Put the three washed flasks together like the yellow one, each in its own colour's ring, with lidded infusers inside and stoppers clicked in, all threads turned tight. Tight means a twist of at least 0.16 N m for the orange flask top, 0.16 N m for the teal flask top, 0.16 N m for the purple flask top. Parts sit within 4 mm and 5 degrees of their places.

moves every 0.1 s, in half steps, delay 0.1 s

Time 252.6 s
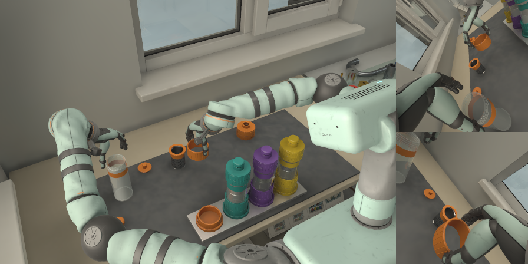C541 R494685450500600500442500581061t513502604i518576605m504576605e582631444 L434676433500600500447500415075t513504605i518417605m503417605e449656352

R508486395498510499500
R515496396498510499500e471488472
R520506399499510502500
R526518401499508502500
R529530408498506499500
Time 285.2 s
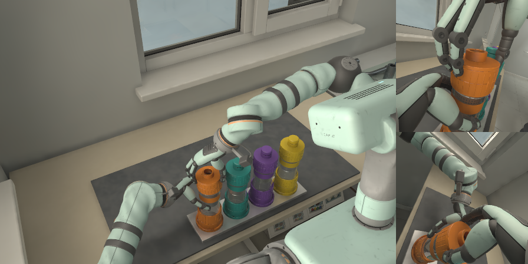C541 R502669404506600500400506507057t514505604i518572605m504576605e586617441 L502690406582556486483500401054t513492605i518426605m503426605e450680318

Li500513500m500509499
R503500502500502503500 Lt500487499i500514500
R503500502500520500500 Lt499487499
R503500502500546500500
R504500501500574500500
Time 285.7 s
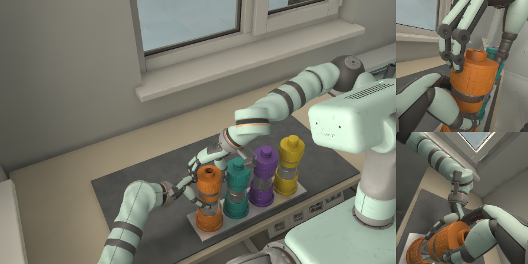C541 R502669405500600500401500512057t514505604i518572605m504576605e588617442 L502690406582556486483500401052t514491605i518426606m503426605e450680318

R504500501501596498500
R502500501501608498500
R502500501500610500500
R504500501502596501500
R507498500503576500500t498517499i499492500m500491500e457502447 L500496500
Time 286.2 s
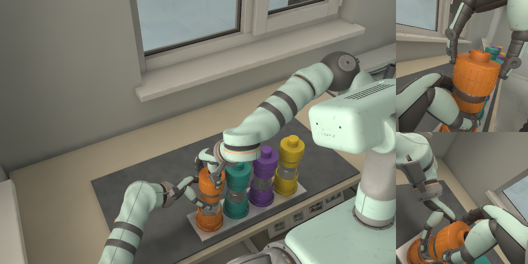C541 R502670405500600499446501584057t514505604i518572605m504576605e576606425 L502690405582556486483500401053t514491605i519427606m503426605e450680318

R507498500501548498500t499508500i500497500m500496500
R504500501500520500500t500499500i500501500m500500499 Lt499485498i499511499
Rm500501500
R506498499t500498500i499501500m500501500
R506498499500472500500t499498500i499502500m500502500
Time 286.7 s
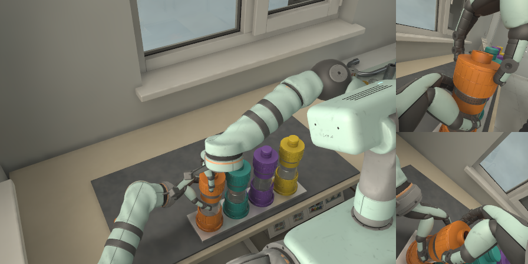C541 R502670405500600500481500598060t515503604i519574605m504577605e570606418 L503690405582556486483500401053t513493605i518428606m504428605e450680318

R504496498500434500500t499496500i499503500m500503500
R503496500500408500500t499491500i500510500m500507500e548518571
R504496501500396500500t498492499i500510499m500505500
R506496499500392500500t499496499i500506499 Lt502483498i499509499m501506499
R504498498498390499500t499500500i499500500
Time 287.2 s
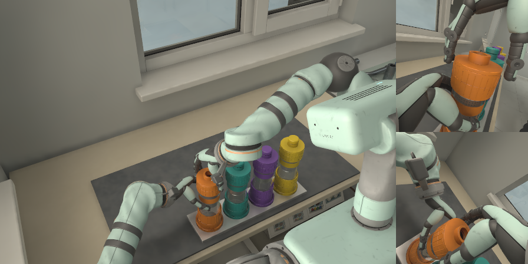C541 R502670405501600500426500568077t513494604i518584605m504584605e580609432 L502690405582556486483500401053t511493604i518429606m503428605e450680318

R503498500497394500500i500498500
R502496501497404500500t500503500i500497500m499498500e530564548
R502496501499434502500t500506500i500494500m499494500
Ri500494500
R502498497t500506500i500494500m500494500 Lt503483499
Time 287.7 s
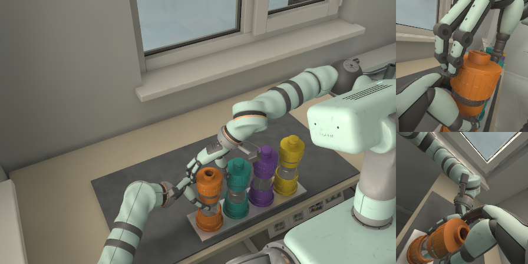C541 R502670405500600501401501486072t513497604i518581605m503582605e590622445 L502690406582556486483500401053t511493604i517429605m504428605e450680317

R502498497500500500500t500506500i500494500m500494500
Rt500506500i500494500m500495500
R504498501t500501500i500499500m500495500
R504498501500528500500t500506501i500496501m500499501
R504498498500568500500t500513500i500492500m500497500
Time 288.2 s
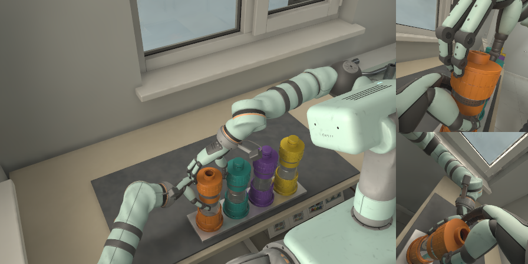C541 R502670405500600500401500483062t513501604i518576605m503575605e590623446 L502690405582556486483500401053t512493605i517428605m504428605e450680318

R502498497500592500500t501520500i500488500m500495500
R502498497500604500500
R501496498502608501500t502519499i499488500m500493499
R503496500502610501500e438466424
R503496500502606501500
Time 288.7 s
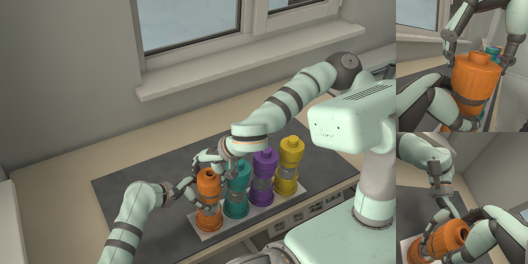C541 R502670405501600499422501562059t512503605i518575605m503575605e581610433 L502690405582556486483500401053t512493605i517428605m504428605e450680318

R503496500503598500500
R504496498503566500500
R505496496502526501500
R506496499500506500500
hold
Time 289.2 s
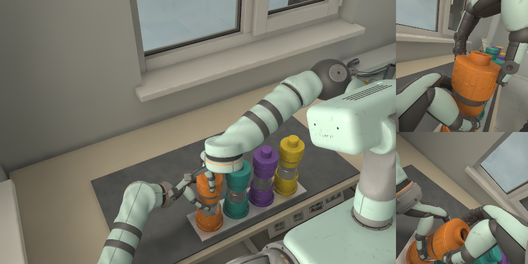C541 R502670405500600500481500598059t512503605i518575605m503575605e570606418 L502690405582556486483500401053t512493605i518429605m504428605e450680318

Rt502516500i499489500m501494500
Rt501507500i500495500m500497500
Rt500499500i500501500m500501500
hold
Rt500499500i500502500m500502500 Lt504483499m499506500
